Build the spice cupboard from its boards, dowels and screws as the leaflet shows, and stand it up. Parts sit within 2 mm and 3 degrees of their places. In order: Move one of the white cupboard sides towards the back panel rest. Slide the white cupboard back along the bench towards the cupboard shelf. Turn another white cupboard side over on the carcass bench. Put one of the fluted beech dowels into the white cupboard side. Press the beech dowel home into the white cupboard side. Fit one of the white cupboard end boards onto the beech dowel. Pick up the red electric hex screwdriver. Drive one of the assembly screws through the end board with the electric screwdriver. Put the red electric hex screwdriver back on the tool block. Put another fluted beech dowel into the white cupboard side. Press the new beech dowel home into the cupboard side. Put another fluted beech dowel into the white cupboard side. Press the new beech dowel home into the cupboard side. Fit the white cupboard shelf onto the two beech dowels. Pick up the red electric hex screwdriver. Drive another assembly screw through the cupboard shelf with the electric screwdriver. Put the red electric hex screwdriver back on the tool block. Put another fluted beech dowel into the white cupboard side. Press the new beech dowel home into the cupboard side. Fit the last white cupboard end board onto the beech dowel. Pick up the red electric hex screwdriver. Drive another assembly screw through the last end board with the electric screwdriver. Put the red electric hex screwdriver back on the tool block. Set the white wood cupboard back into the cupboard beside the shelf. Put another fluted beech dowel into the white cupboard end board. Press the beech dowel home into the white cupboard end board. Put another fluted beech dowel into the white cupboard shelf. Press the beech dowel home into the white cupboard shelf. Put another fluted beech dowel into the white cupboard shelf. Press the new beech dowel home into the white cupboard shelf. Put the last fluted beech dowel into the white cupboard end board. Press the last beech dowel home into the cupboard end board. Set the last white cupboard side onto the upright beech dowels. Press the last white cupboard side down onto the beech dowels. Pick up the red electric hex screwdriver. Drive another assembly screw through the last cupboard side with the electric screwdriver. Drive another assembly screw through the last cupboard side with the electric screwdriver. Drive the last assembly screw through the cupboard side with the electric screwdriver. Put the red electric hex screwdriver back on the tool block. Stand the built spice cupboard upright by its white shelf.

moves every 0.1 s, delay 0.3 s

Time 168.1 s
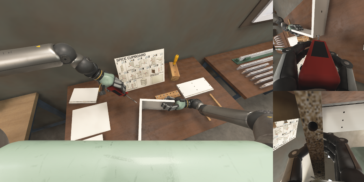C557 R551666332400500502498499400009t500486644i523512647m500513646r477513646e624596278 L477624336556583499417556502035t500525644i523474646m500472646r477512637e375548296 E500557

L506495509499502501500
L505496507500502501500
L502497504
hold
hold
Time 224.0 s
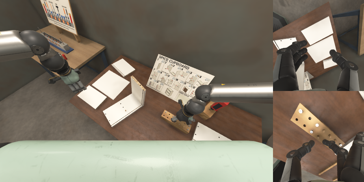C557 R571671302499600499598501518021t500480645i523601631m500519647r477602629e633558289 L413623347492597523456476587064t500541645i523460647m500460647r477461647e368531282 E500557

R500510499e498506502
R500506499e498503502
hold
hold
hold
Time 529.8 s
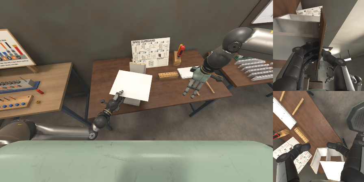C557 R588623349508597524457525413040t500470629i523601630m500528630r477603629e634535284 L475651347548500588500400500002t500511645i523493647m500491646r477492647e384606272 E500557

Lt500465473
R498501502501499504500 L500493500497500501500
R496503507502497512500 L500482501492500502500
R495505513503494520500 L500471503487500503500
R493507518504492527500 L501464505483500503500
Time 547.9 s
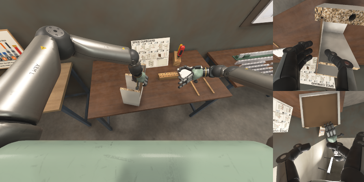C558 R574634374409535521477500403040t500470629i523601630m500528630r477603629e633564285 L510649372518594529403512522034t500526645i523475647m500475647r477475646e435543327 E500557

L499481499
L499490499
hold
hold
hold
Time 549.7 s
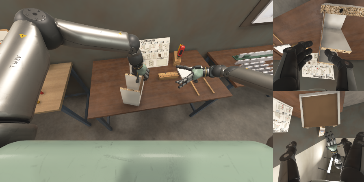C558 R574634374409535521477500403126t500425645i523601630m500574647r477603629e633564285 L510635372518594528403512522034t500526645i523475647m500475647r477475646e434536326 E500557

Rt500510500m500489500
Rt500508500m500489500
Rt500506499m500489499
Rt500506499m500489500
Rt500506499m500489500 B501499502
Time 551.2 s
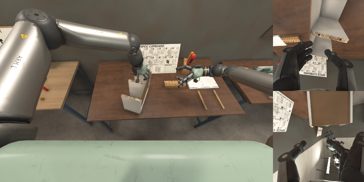C558 R574634374409535521477499403054t500456645i523601630m500528647r477603629e632564285 L510636372518594528403512522034t500526645i523475647m500475647r477475646e434537325 E500557

Rt500512500 B534480532
Rt500512500 B527484525
Rt500509498i500500499m500486495r500498502 B518489516
Rt500501500i500501499m500499500r500500501 B508495507
Rt500502500i500502498m500502501
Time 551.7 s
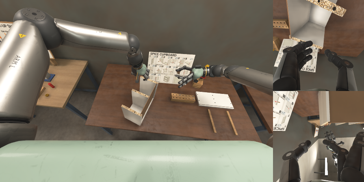C558 R574633373409535521477499403031t500471645i523601630m500519647r477603629e633564283 L510635372518594528403512522034t500526645i523475647m500475647r477475646e433536324 E500557

Rt500502500i500503498
Rt500503500i500504496
Ri500503497r500502498
hold
hold
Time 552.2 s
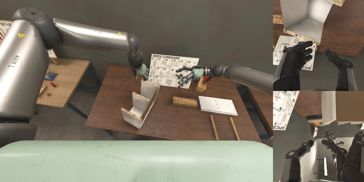C558 R574633374409535521477500403021t500478645i523600632m500517647r477601630e634564284 L510634372518594529403512522034t500526645i523475647m500475647r477475646e433536326 E500557

hold
hold
R505505494496501495500 L488497495501503501500
R513515492491503490500 L476497492501506503500
R521525488487505484500 L462495490501508506500
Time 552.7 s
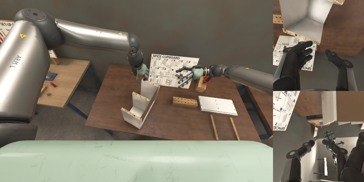C558 R574633374409535521477500403020t500480645i523603629m500518647r477601631e633564284 L510635372518594528403512522034t500526645i523475647m500475647r477475646e433536325 E500557

R527533484483507479500 L451494487501511507500
R532537481481510476500 L444493485501514508500e464483488
R533539480481512475500 L441492483501515509500e464482485
R535542480481513473500 L439491482501515509500e463484482
R534542481483514473500 L440493483500514509500e463487480
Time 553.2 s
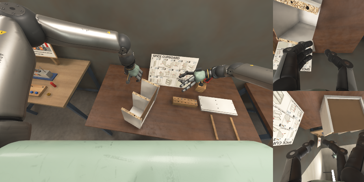C558 R584644369420558519469487406020t500480645i523603629m500518647r477601631e634558285 L495633368514595528406504535034t500526645i523475647m500475647r477475646e422532323 E500557

R534541481485516473500e491506513 L440493484500514509500e461494478
R533541481487516473500 L440493484500515509500e457502475
R530539482489515474500 L440493483499515509500e457511473
R526535485491514476500 L439492483499515510500e459510470
R519525489495511482500 L439493483499515509500
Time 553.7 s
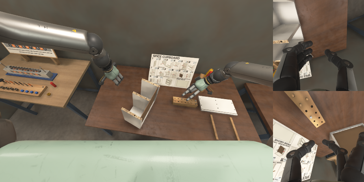C558 R604668359462592509438482424020t500480645i523603629m500518647r477601631e632556289 L463630360506596527420488559034t500526645i523475647m500475647r477475646e399524312 E500557

R512516492497507488500 L441493483499515509500e464510465
R506507495 L446493484498513508500e471511468
L454494487498511507500e478508472
R500500499 L467496490499509506500
L479497493499506504500
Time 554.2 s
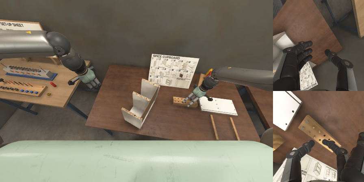C558 R619684352499600500419499441020t500480645i523603629m500518647r477601631e626561296 L430626351497597526443477579034t500526645i523475647m500475647r477475646e376529293 E500557

L491498497
L497499499500500501500
hold
hold
hold
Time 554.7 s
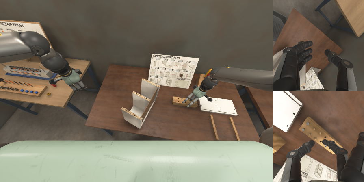C557 R619685352500600500419500441020t500480645i523603629m500518647r477601631e626561297 L414624347493597524457475587034t500526645i523475647m500475647r477475646e368532282 E500557

hold
R500499499 L500499500
R500500500 L501499500
R500500500
hold
hold
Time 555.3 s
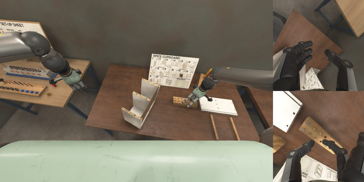C558 R619685352500600500419500441020t500480645i523603629m500518647r477601631e626561297 L414624347492597524457475587034t500526645i523475647m500475647r477475646e368532282 E500557

R499506496500501499500
R497514494
R497518494
R497518495
R498515496
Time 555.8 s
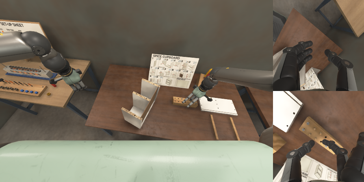C558 R619686352500600500419500442020t500480645i523603629m500518647r477601631e625562297 L414624347492597524457475587034t500526645i523475647m500475647r477475646e368532283 E500557

R499512498
R500511499
R499510499
R500505499
R500501499
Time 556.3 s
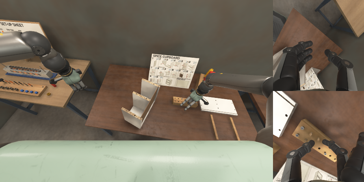C558 R618695350501600500418500442020t500480645i523603629m500518647r477601631e623568298 L414624347492597524457475587034t500526645i523475647m500475647r477475646e368532282 E500557

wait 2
Rt500503501m500496500r500502498
Rt500504501m500494500
Rt500504500
Rt500506500m500494500
Rt500506500m500494500
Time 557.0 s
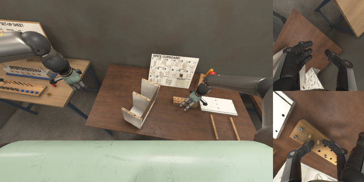C558 R618698350501600500418500442020t500480645i523603629m500518647r477601631e622570299 L414624347492597524457475587034t500526645i523475647m500475647r477475646e368532283 E500557

Rm500494500
Rt500506500m500499500
Rt500502499i500499501m500496498r500502498
Rt500505498i500496504m500491496r500500499
Rt500506497i500494505m500488495r500496503
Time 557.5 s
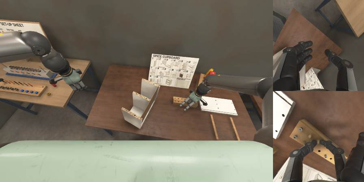C558 R618698350501600500418500442006t500487645i523603629m500510647r477600631e622570299 L414624347492597524457475587034t500526645i523475647m500475647r477475646e368532283 E500557

Ri500494505r500494505
Rt500507497i500494505r500494504
Ri500494505r500496503
Ri500493505r500497502
Ri500494505r500495503
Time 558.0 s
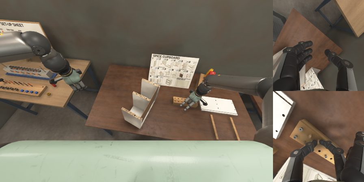C558 R618698350501600500418500442003t500488645i523598633m500509647r477594636e622570299 L414624347492597524457475587034t500526645i523475647m500475647r477475646e368532282 E500557

Rr500497502
R500498499i500496502r500497502
R500493499i500498501r500497502
R500488499r500498501
R499486499
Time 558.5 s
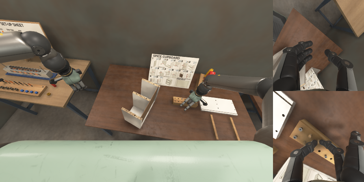C558 R618698350501600500418500442003t500488645i523590639m500509647r477588641e622570299 L414624347492597524457475587034t500526645i523475647m500475647r477475646e368532282 E500557

R500485498
R500484499r500498501
R500487499
hold
hold
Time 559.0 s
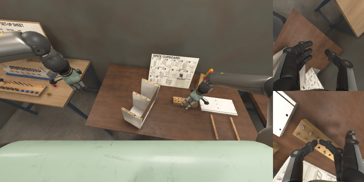C558 R618693350501600500418500442003t500488645i523584643m500509647r477586642e624566297 L414624347492597524457475587034t500526645i523475647m500475647r477475646e368532282 E500557

Rr500498501
hold
R500495498
R500485498
R499472499
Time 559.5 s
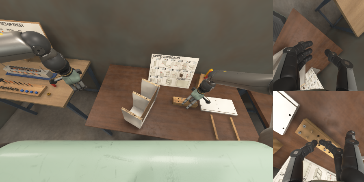C558 R618690350501600500418500442003t500488645i523584643m500509647r477583643e625564297 L414624347492597524457475587034t500526645i523475647m500475647r477475646e368532282 E500557

R496458500500498500500e508476495
R490450501500493500500e507472497
R478449504499485499500 L499500499
R467456506499478499500
R458467508499472499500
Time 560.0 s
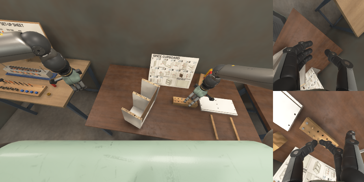C558 R617676350501600500420500440003t500488645i523584643m500509647r477582644e629558294 L414624347492597524457475587034t500526645i523475647m500475647r477475646e368532282 E500557

R454477509498468499500
R453482510498467499500
R453484509498467499500e473487527
R454485508498468499500e470486527
R453485508498468500500e468488526
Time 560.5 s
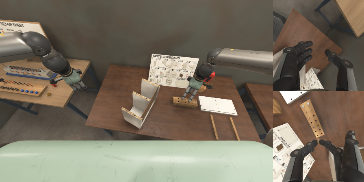C558 R597657355502600499458500409003t500488645i523584643m500509647r477582644e626546298 L414624348492597524457475587034t500526645i523475647m500475647r477475646e368532283 E500557

R453485509498468500500e467488524
R454486509498468500500
R454485509498468500500
R455486509498468500500
R454485509498468500500
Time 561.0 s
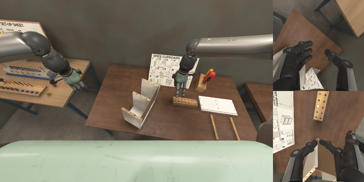C558 R571649360504600497518497402003t500488645i523584643m500509647r477582644e611539311 L414624347492597524457475587034t500526645i523475647m500475647r477475646e368532282 E500557

R456485508498469500500
R457486508498470500500
R464488506498475500500
R474491504499482501500
R486494502500489501500
